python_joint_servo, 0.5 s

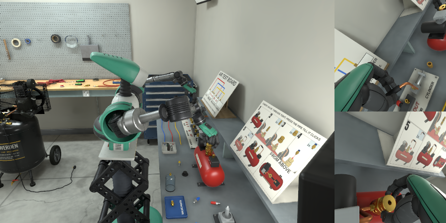R joints 122 27 -119 110 -106 83 -63, 486 -91 203, -1 0 -100, 82 -57 -1, 31, tips 15 22 125, 24 68 126, 6 68 125, -10 40 66, -21 39 59. L joints 84 91 -64 113 101 -68 -7, 443 351 302, 1 0 -100, -87 50 -1, 8, tips 16 -35 123, 23 -58 125, 6 -58 125, -10 -43 56, -22 -42 51. Torso joints 299. Base. Camera 184 -1119 818, 6 93 -37, 100 -6 0
right.servo_j([2.122, 0.470, -2.078, 1.925, -1.844, 1.446, -1.093])
right.gripper.move(0.031)
right.move_thumb(0.015, 0.022, 0.125)
right.move_index(0.024, 0.068, 0.126)
right.move_middle(0.006, 0.068, 0.125)
right.move_ring(-0.010, 0.040, 0.066)
right.move_little(-0.021, 0.039, 0.059)
left.servo_j([1.474, 1.581, -1.120, 1.971, 1.757, -1.183, -0.126])
left.gripper.move(0.008)
left.move_thumb(0.016, -0.035, 0.123)
left.move_index(0.023, -0.058, 0.125)
left.move_middle(0.006, -0.058, 0.125)
left.move_ring(-0.010, -0.043, 0.056)
left.move_little(-0.022, -0.042, 0.051)
torso.move(0.299)
base.move(0.000, 0.000, 0.000)

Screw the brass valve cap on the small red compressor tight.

right.servo_j([1.979, 0.181, -2.029, 1.383, -1.369, 1.885, -0.355])
right.gripper.move(0.014)
right.move_thumb(0.018, 0.046, 0.118)
right.move_index(0.022, 0.056, 0.123)
right.move_middle(0.005, 0.057, 0.122)
right.move_ring(-0.010, 0.040, 0.060)
right.move_little(-0.020, 0.040, 0.054)
left.servo_j([1.475, 1.580, -1.120, 1.972, 1.756, -1.184, -0.124])
left.gripper.move(0.000)
left.move_thumb(0.017, -0.048, 0.119)
left.move_index(0.023, -0.051, 0.123)
left.move_middle(0.005, -0.052, 0.123)
